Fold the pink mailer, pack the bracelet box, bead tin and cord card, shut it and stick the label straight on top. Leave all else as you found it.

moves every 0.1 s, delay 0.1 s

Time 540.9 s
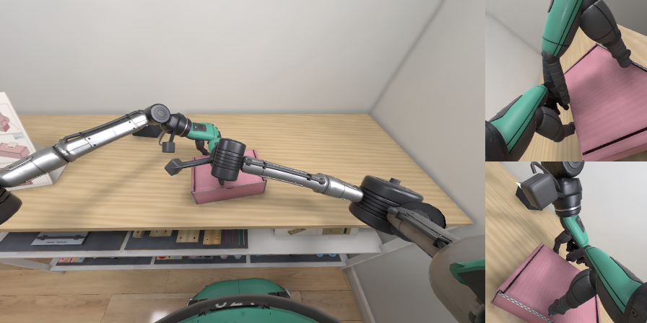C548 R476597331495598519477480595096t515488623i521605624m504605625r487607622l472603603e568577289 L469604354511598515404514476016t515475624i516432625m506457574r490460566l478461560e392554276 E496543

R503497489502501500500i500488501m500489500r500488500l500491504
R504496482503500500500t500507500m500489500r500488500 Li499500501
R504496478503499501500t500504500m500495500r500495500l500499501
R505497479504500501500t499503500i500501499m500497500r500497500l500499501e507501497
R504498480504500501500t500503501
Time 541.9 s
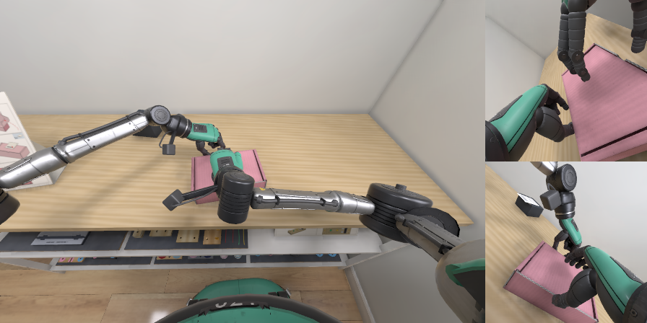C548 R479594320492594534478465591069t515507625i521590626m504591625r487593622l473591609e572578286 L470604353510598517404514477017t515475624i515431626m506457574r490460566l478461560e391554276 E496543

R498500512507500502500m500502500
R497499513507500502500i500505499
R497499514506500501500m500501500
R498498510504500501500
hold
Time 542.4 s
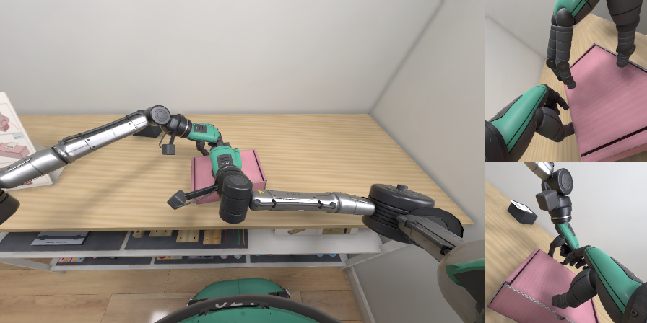C548 R478594327490589545479454586074t515502625i521592625m504592625r487592622l473590609e573578286 L470604353510598517404514477017t515475624i515431626m506457574r490460566l478461560e391554276 E496543

hold
R500500500
hold
Rt500501500i500496500m500496500r500496500l500497500
R500500500t500507500i500490500m500491500r500491500l500496500
R500501500t500510500i500489500m500489500r500489500l499497500
Ri500495500m500495500r500495500l499501499
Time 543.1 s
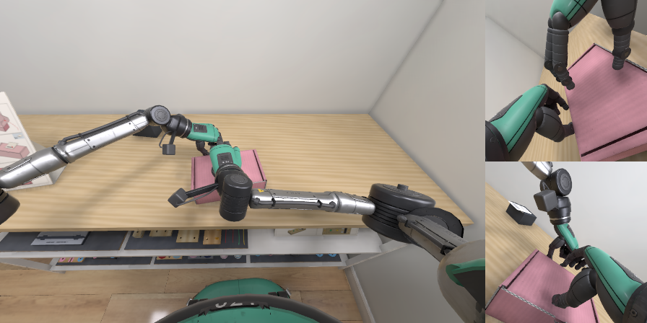C548 R478594328489589545479454586065t515506625i521585625m504586625r487586622l474584611e573578286 L470604353510598517404514477017t515475624i515431626m506457574r490460566l478461560e391554276 E496543

R501501500499500499500t500498500r500496500l499501498
R501501500497500499500t500504500i500496500m500498500l499500498
R500502500495500499500t500501499i500498500m500498500l499504498
R500503499494500499500l500500499e498497503
R500503499493500498500t500501500i500499500m500499500l500499500
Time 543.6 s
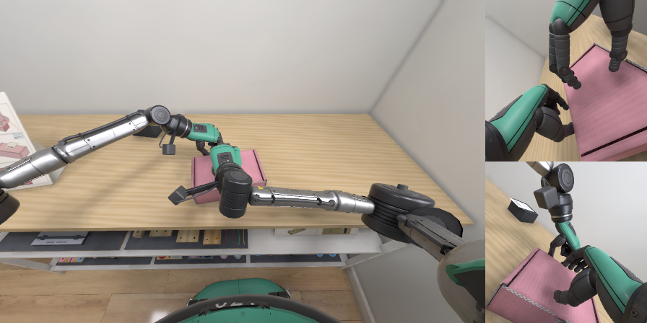C548 R478595328490591541479458588053t515512625i521579625m504581625r488581622l472585609e573578286 L470604353510598517404514477017t515475624i515431626m506457574r490460566l478461560e391554276 E496543

R500502499492500498500t500501500i500501500
R500502500491500498500
R500502501491500498500
R500501501493500498500
R500500500496500499500
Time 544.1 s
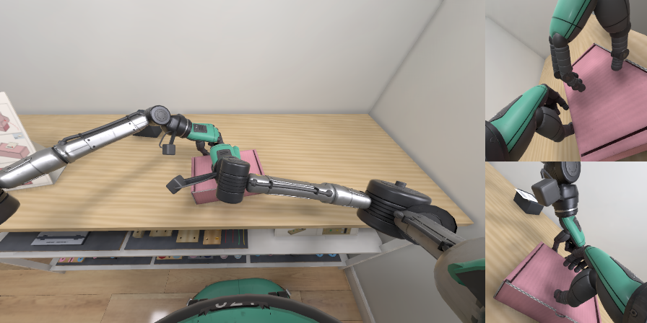C548 R478597327493596528477472593052t515513624i521580625m504580625r488581622l472583609e571577287 L470604353510598517404514477017t515475624i515431626m506457574r490460566l478461560e391554276 E496543

R500500500
hold
hold
R500501496499500500500t500499500i500501500m500501500r500501500l500501500
R500503493497500499500t500493500i500507500m500507500r500507500l500507500
R500504492496500499500t500488500i500512500m500513500r500513500l500511498
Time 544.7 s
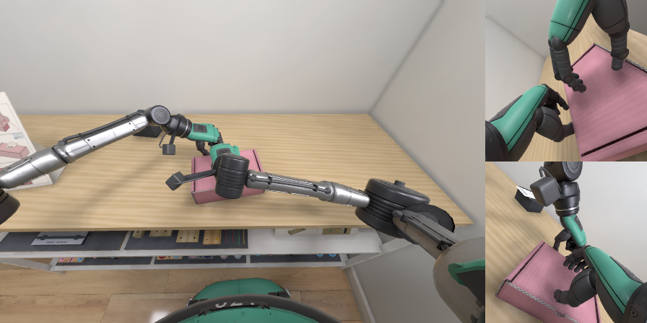C548 R478597327494597525477474594052t515513624i521581625m504580625r488581622l472583609e570577288 L470604353510598517404514477017t515475624i515431626m506457574r490460566l478461560e391554276 E496543

R500503492496500499500t500484500i500516500m500516500r500516500l500513496
R501503492496500499500t500486500i500517499m500517499r500514500l501509496
R501503491495500499500t501484499i500513499m500514500r500511500l499512494
R502504491494500498500t501482496m500509500r500508500l499509495
R502503491494500498500t501485495r500506500
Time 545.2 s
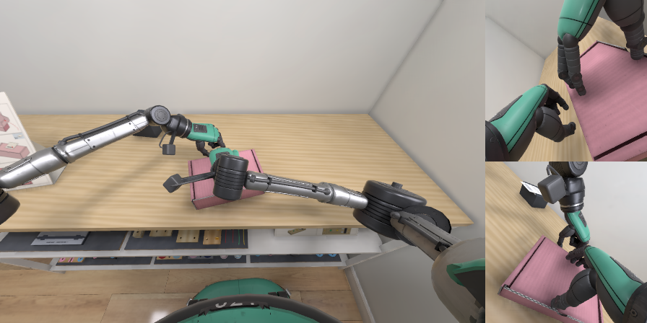C548 R478599323496598518477482596092t514496625i521603625m504602625r487601622l473598606e569578287 L470604353510598517404514477017t515475624i515431626m506457574r490460566l478461560e391554276 E496543

R502503491493500498500t501488495i500501500
R501502492493500499500
R501501495493500499500t502497499
R500501498493500498500t501503502e497497503
R500501499493500498500t501507503
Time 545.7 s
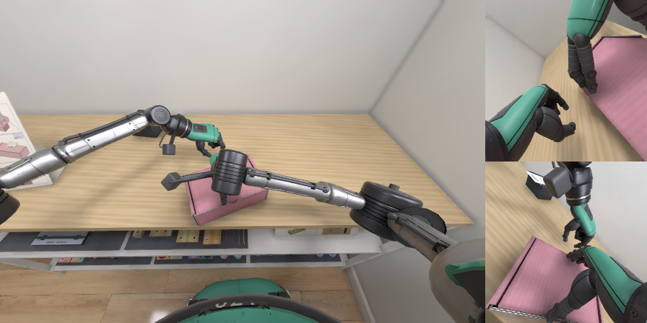C548 R479600318498600506477493597096t516480619i521605624m504606626r487607622l473601604e568579287 L470604353510598517404514477017t515475624i515431626m506457574r490460566l478461560e391554276 E496543

R500502500494500499500t498507503
R500503500494500499500
R500505501494500498500
hold
Rm501498501
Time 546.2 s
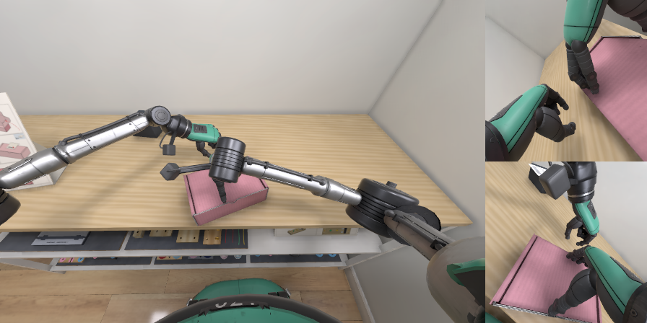C548 R479600318501600498477502597096t515487623i521605624m504608624r487607622l473601604e566578289 L470605353510598517404514477017t515475624i515431626m506457574r490460566l478461560e391554276 E496543

hold
Rm501498502
Rm501498502
Rm501497502
hold
R501504496498498500500
R503499488501495501500m501497502
R504494481503492502500
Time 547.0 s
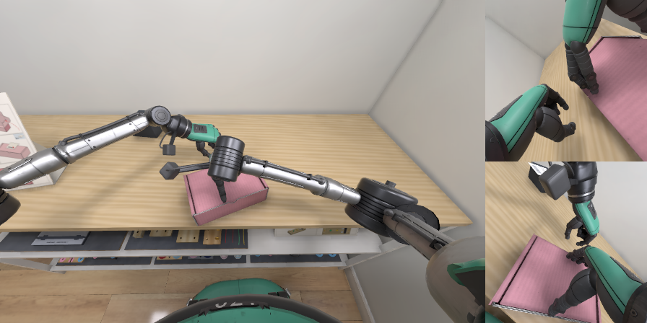C548 R479600318501600498476502597096t515488623i521605624m504608625r487607622l473601604e566578289 L470605353510598517404514477017t515475624i515431626m506457574r490460566l478461560e391554276 E496543

R505489478505492502500m501496501
R505487477506492502500m500501499
R505487477507492502500m499502499
R505485479506492502500
R505483482505494502500
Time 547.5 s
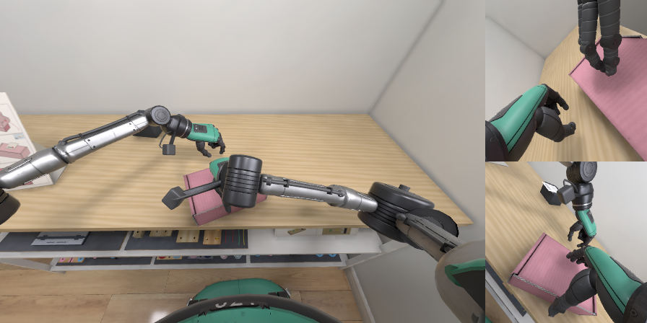C548 R481595308497600507464492593096t515488623i521605624m505605626r487607622l472601604e573578286 L470604353510598517404514477017t515475624i515431626m506457574r490460566l478461560e391554276 E496543

R504479484505496502500e505493504
R504476486504498502500
R503478490502499501500
R501487495
R500496499
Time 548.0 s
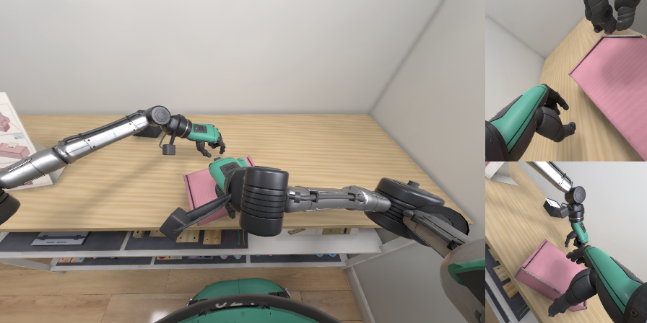C548 R483585301493599515458484589096t515488623i521605624m504606626r487607622l472601604e574576287 L470605353510598517404514477017t515475624i515431626m506457574r490460566l478461560e391554276 E496543

hold
hold
hold
R501509508502500501500 L495487499500499500500t500504501i500497500
R501518517503499501500 L489475498500497499500
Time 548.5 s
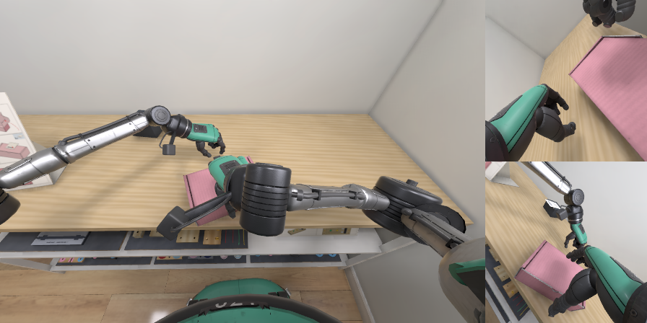C548 R483584300493599515458484589096t515488623i521605624m504606626r487607622l472601604e574576288 L470604353510598517404514477017t515475624i515431626m506457574r490460566l478461560e391554276 E496543

R502523521504499501500 L478463496501494497500t500503500
R502523519504500502500 L468462492502490495500
R500523515504500502500 L456463491503487493500
R498523511504500502500 L449470491502485492500
R497521509 L442478494502485492500e472486457
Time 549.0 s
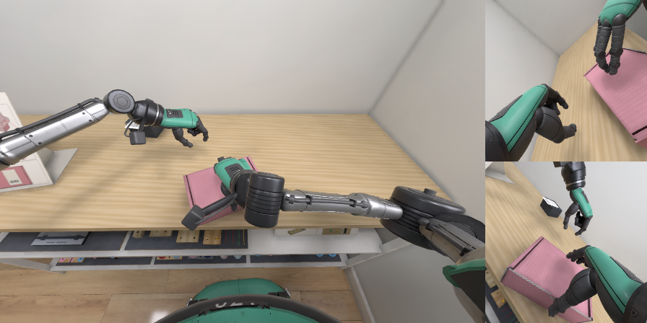C548 R484595310490597521458477588096t515488623i521605624m504606626r487607622l472601604e581577283 L455587350515596522410522463022t515479624i515428626m506457574r490460566l478461560e381549266 E496543

R498520507502500501500 L439485496502484492500
R498517507 L436489498502484492500
R498514506e502501498 L436491499502484492500
R498507504e501499501 L435491499503484492500
L439492499503485493500
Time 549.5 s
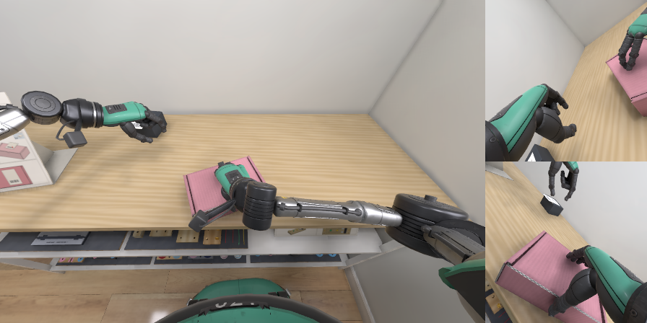C548 R482604313489597523458475587096t515488623i521605624m504606626r487607622l472601604e583579280 L424580349521593531427536442022t515479624i515428626m506457574r490460566l478461560e370543245 E496543

L460494499501491495500
L484497500
L500500501500500500500
hold
L501500500
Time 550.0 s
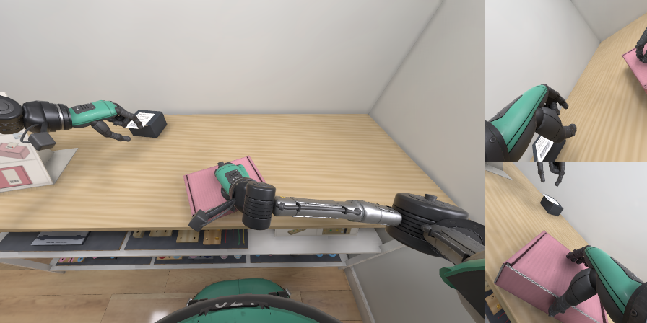C548 R482604313489597523458474587096t515487623i521605624m504607626r487607622l472601604e583578280 L411578349522591535436541435022t515479624i515428626m506457574r490460566l478461560e368540236 E496543

R500501501
R500502503500501500500
R500502506500503500500
R500502510500504500500
R500502514500505500500m500499500
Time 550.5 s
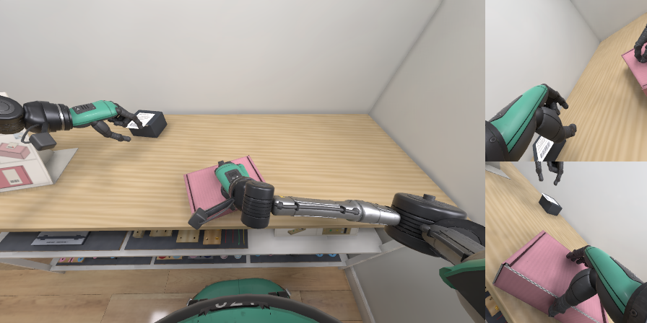C548 R482604315489597524460474588096t515487623i521605624m504607625r487607622l472601604e583579280 L411578349522591535436541435022t515479624i515428626m506457574r490460566l478461560e367540237 E496543

R500502517500507500500
R499501518499508500500t500502501
R499501520499508500500
R500501521499509500500m499498501
R500501521500509500500m499497501
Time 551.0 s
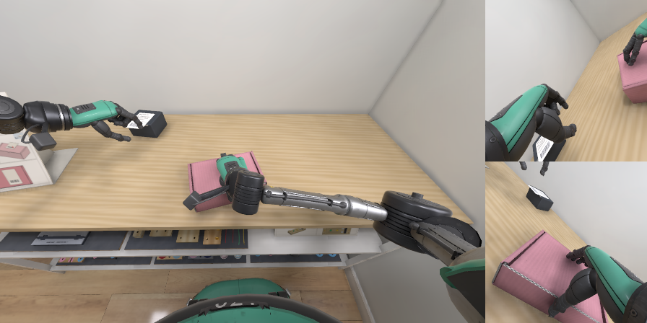C548 R482604323492597525470474592096t515487623i521605624m505608625r487607622l472601604e578580282 L411578349522591535436541435022t515479624i515428626m506457574r490460566l478461560e368540236 E496543

R500501521500509500500
R500502521500509500500
R500501520499508500500m499496501
R500501517499507500500t501502501
R500502515499506500500
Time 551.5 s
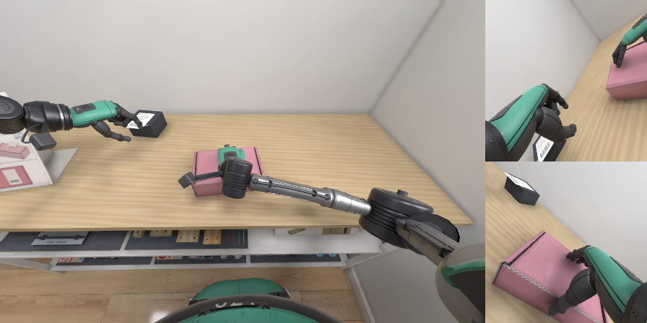C548 R482604333496596526484474595096t515488623i521605624m504607625r487607622l472601604e572581284 L411578349522591535436541435022t515479624i515428626m506457574r490460566l478461560e368540237 E496543

R500502514499506500500
R500502511499504500500m500496501
R501502506t500502501
Rm500495501
R501502501499501500500t499502501
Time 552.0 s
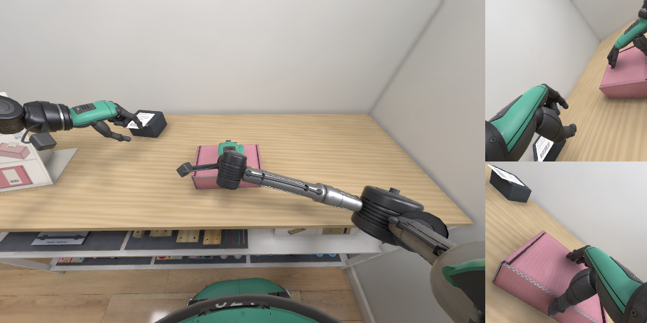C548 R482604338497596526490473596096t516487623i521605624m504607625r487607622l472602604e569581286 L411578349522591535436541435022t515479624i515428626m506457574r490460566l478461560e368540237 E496543

hold
Rt499503501
R501501500 L499501502500499499500t500499500
R502495497m499495501 L490505507505495497500
R503488494 L480509514509490494500
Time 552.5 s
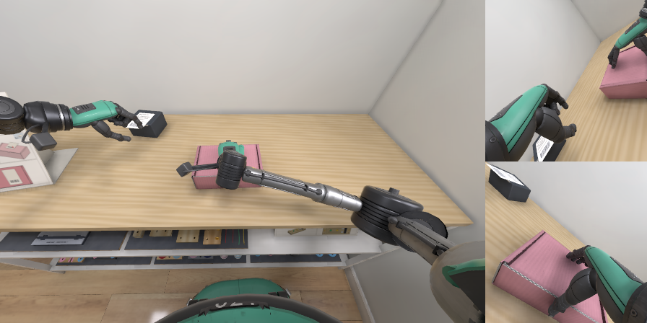C548 R482604338497596526490474596096t515488623i521605624m504607625r487607622l472602604e569581286 L411578349523591536437542435021t515479624i515428626m506457574r490460566l478461560e368540237 E496543

R505479493500499500500m500498500 L473512517512487492500
R508475495500498500500t500499500m500503500 L473512517513486492500
R512477498499496499500t500498499m501504499 L476512515511488494500
R515482499499495499500 L481510513509490495500
R516486499498493499500e521488500 L484508513508491495500
